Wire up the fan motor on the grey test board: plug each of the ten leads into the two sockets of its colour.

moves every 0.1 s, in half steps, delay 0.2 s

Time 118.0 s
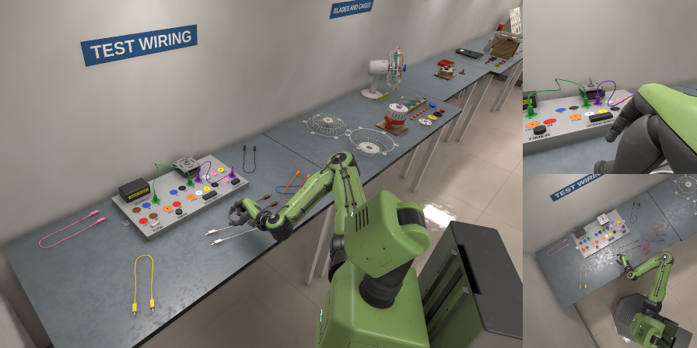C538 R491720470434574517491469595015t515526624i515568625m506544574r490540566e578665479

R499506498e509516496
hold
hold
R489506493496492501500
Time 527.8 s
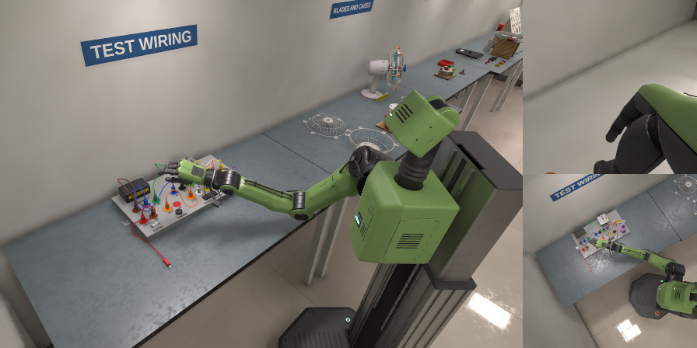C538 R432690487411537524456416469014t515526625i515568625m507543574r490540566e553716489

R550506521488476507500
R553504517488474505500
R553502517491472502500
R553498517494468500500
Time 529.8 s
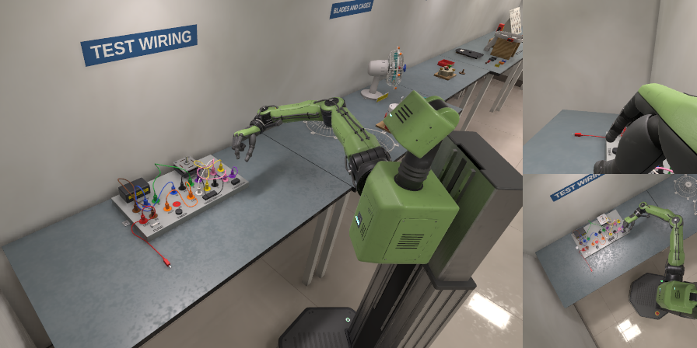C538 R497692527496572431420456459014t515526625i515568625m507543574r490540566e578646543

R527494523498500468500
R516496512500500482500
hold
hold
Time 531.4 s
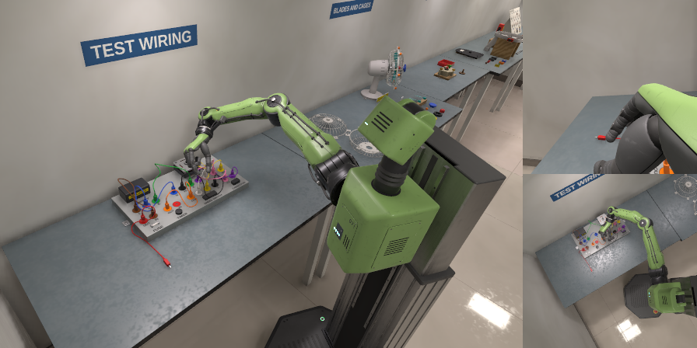C538 R457690494537568437426481435014t515526625i515568625m507543574r490540566e524639524

B528502565
B524502557
B520502547
B515501534
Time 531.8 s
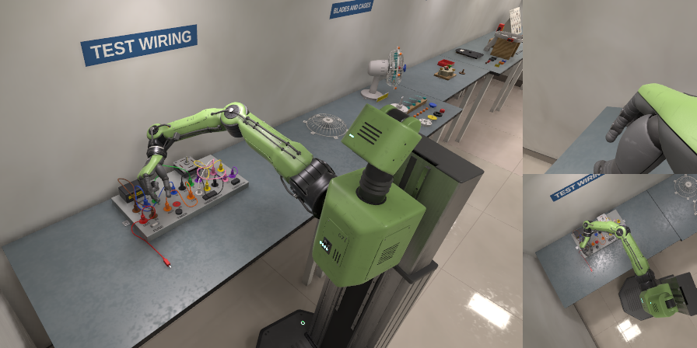C538 R432690458550568447442481421014t515526625i515568625m507543574r490540566e490639501

R503498503 B510501520
R503498505
R502500507
hold
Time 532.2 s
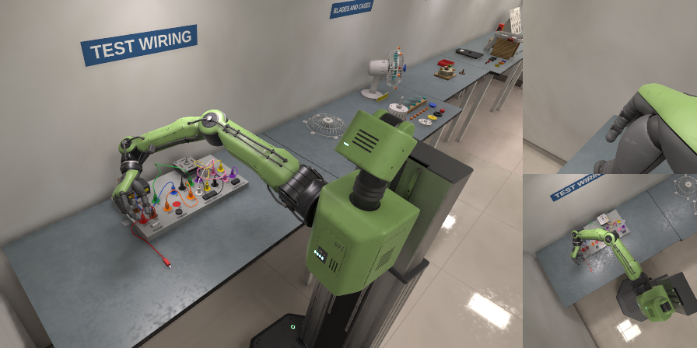C538 R423690440555568452450481416014t515526625i515568625m507543574r490540566e474639486

hold
hold
R505524505503504495500 B500500500
R514552512507508489500
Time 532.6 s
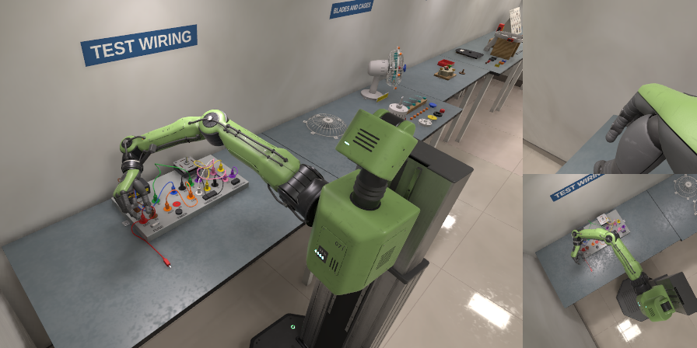C538 R424690441555568451449481416014t515526625i515568625m507543574r490540566e474639486

R522580510512510486500
R526598504515512487500
R522600503518514492500
R513592505516516500500
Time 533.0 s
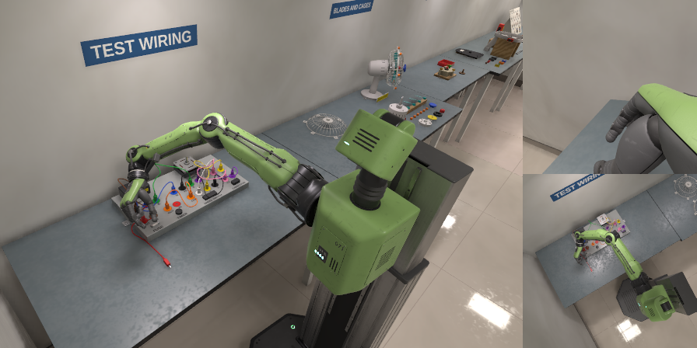C538 R427704443557567452443490418014t515526625i515568625m507543574r490540566e475642487

R501572511511520505500
R494552515505522505500
R493530511503514505500
hold
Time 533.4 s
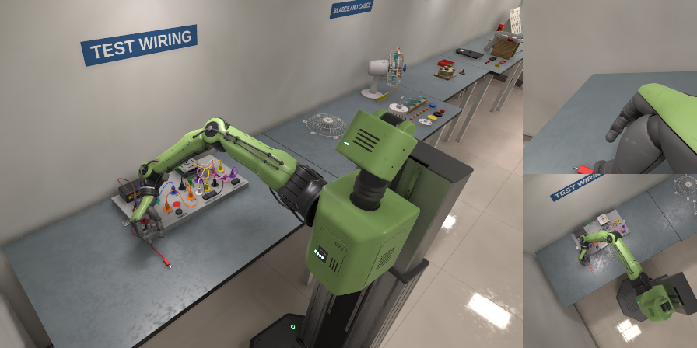C538 R429722445551571452432498426014t515526625i515568625m507543574r490540566e477647489

hold
hold
R512508486497502497500
R525520475496504493500
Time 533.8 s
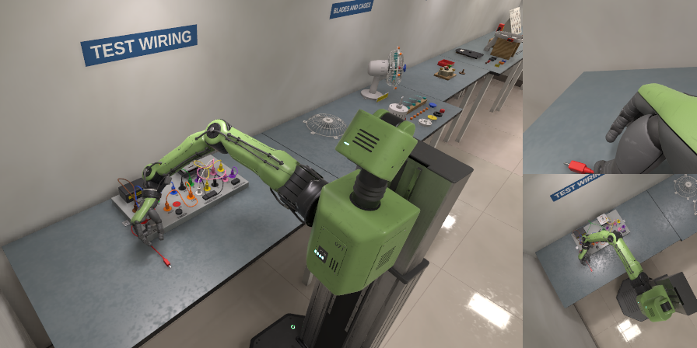C538 R429725446548572450429498429014t515526625i515568625m507543574r490540566e478649490

R533530467496506491500
R536538464498508493500
R530540470500508498500
R519536480503508503500
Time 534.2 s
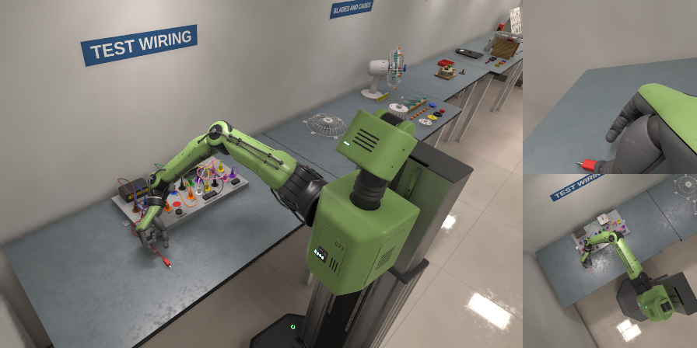C538 R434730440550568447427500432014t515526625i515568625m507543574r490540566e480651492

R511528488505508503500
R506520493503506503500
R503510497501502502500
hold
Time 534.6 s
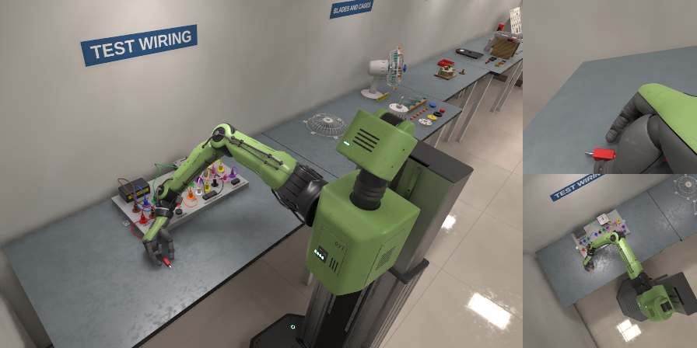C538 R438737436546570445423501436014t515526625i515568625m507543574r490540566e483654494

hold
Rt499505500i500496500
hold
Ri500496500
Rt499506499i500496500
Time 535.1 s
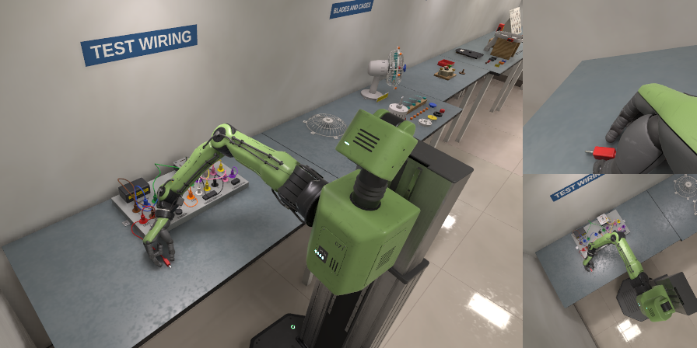C538 R438737436545571445423500437013t516527625i515567625m507543574r490540566e483655494

Rt499506499i500495500
Ri500495500
Rt499504500i500494500
Ri500493499
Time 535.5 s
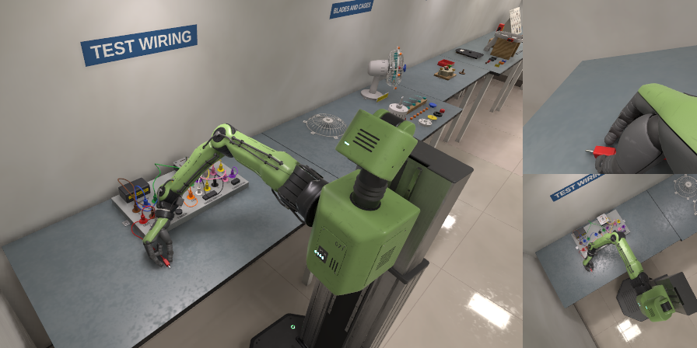C538 R438737435545571445423500437005t516533624i515564626m507543574r490540566e483655494

Rt500503500i501492499
Rt500504500i501495499
Rt500508497i502489496m500500499r500500499
Rt501518493i503479492m500500497r500500497
